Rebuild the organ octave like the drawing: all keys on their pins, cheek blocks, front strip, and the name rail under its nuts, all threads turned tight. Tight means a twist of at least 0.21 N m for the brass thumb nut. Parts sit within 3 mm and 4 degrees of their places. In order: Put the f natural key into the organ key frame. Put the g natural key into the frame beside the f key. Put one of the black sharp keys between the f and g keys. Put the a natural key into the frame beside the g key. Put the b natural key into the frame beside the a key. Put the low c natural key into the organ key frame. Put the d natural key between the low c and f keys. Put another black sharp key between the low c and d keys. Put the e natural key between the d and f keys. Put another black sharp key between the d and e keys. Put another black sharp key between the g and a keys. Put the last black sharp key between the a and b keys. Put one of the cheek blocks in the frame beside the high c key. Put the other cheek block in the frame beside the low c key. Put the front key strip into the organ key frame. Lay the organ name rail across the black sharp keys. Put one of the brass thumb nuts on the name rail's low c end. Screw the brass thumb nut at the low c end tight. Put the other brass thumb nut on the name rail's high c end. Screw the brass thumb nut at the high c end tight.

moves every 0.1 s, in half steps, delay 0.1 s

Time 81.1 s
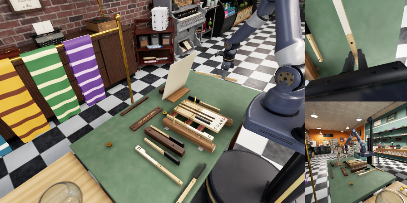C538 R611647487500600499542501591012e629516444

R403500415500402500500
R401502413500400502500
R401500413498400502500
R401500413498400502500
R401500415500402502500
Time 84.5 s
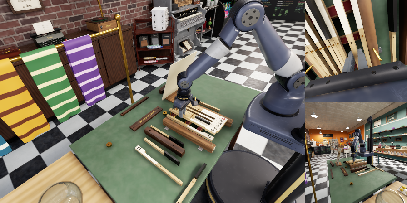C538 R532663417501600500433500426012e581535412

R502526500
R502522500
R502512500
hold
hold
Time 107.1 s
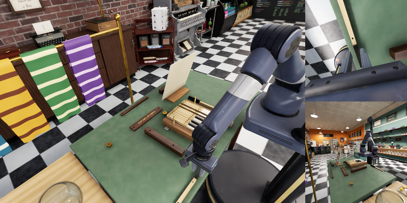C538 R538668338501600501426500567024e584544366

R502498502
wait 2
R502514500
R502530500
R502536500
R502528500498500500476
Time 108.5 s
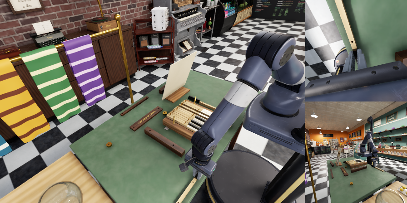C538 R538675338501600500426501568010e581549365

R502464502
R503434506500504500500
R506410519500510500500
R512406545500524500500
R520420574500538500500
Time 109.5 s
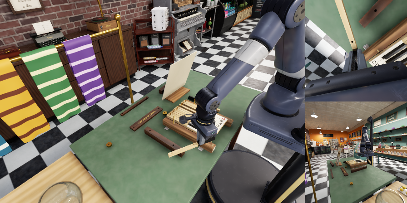C538 R545649369501600500476500597010e596523389

R532488617502562500500
R532486617502562500500
R530486617500562500500
R531486613500560500500
R529490607502556498500
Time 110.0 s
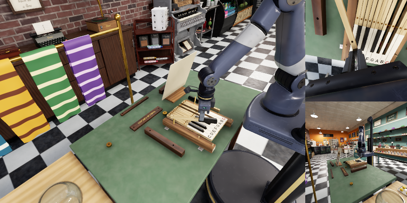C538 R553645401501600499535501594010e603517405

R526502595502550498500
R520518574502540500500
R512540547502526500500
R506554525502512500500
R503546510500504500500
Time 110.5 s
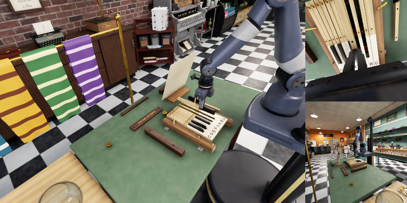C538 R559651420501600500567499575010e599520414

R502528502
R502512500
hold
hold
R502500500
R500504502
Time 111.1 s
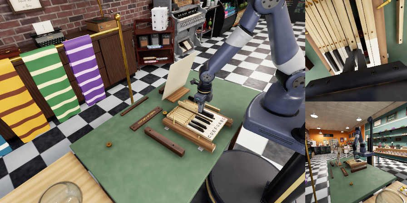C538 R559656421501600500567500574010e596522414

R500512502
R502520502
R502526500
R502528500
R504526500
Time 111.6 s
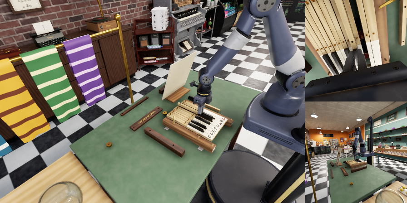C538 R559661421501600500567500574010e591526415

R502518500
R502510500
hold
hold
hold
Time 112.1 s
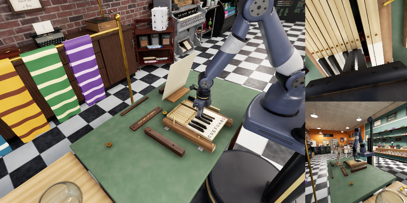C538 R559665421501600500567500574010e589527416

R502498500500500500510
R502498500500500500508
hold
hold
R502492502
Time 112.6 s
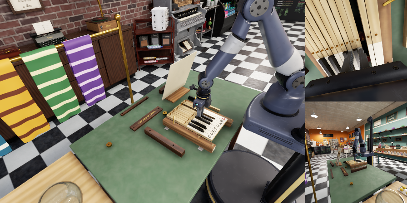C538 R559665421501600500567499574018e589527416

R502478502
R503452506
R507424517
R510426543500500500506
R517452578
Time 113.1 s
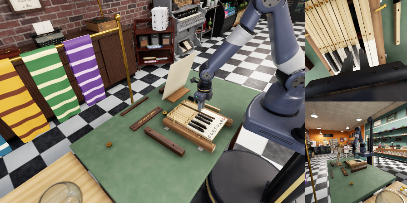C538 R559651425501600500567500574022e601519416

R521476606
R522494616
R522506616
R523512612
R522528600
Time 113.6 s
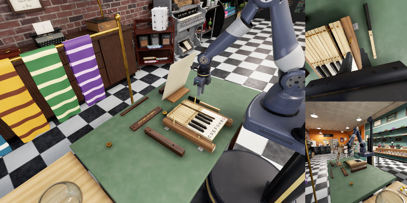C538 R565650456501600499567500574024e605520432

R517548578
R512562551502500500500
R506566527
R503558512
R504540504
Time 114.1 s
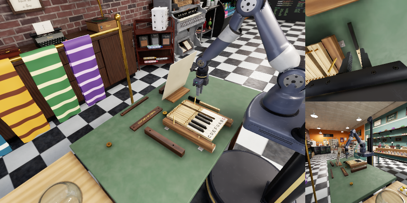C538 R567665468501600499567500574024e598531445

R502520500
hold
R502500498
hold
hold
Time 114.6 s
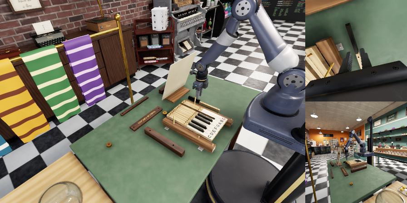C538 R567668468501600499567500574024e597533446

hold
R500514500
R500530500
R500536500
R502528500500500500476
R502514500
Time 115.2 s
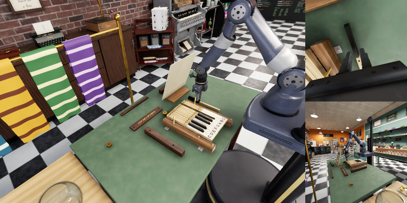C538 R567675468501600499567500574022e593538448

R502504500
hold
hold
hold
R502496498
R502484498
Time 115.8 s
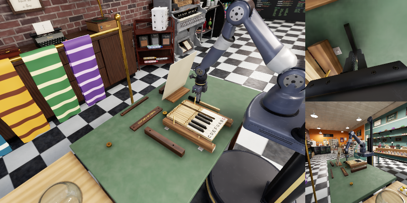C538 R567675468501600499567500574010e593538448

R500464500
R500432498500496500500
R503404494500490500500
R501390486500472500500
R500392476500452500500
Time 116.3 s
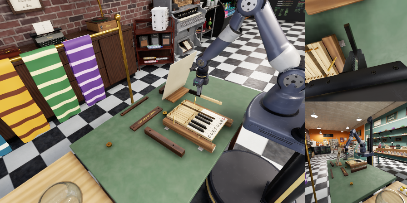C538 R567655467501600500559500581010e603525439

R499422466500428500500
R498454458498410500500
R496480455498404500500
R496492453500402500500
R496500453500404500500
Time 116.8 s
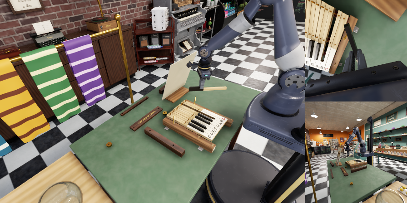C538 R566643456501600499481501598010e610517429

R496500455500404500500
R496498455500404500500
R496498455500404500500
R498500454498402500500
R498498456498404500500
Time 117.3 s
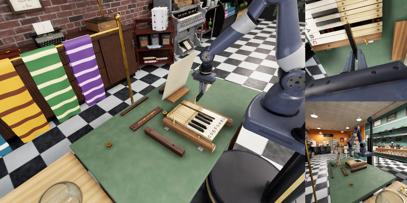C538 R564643443501600499410501544010e609516423

R496498455500404502500
R496498455500404502500
R498498454500404500500
R498500456500406500500
R497512462498418500500
